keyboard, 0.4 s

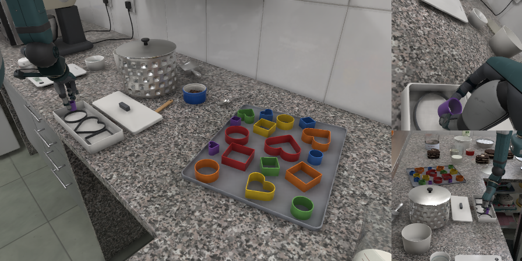R -430 437 830, -2 100 -2, -3 2 100, 11, tips 16 29 124, 15 66 125, 7 43 68. Base. Camera 498, -2 56 83, 100 3 0

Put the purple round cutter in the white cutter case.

> a1 f18 w2 i1 e1 j1 x11
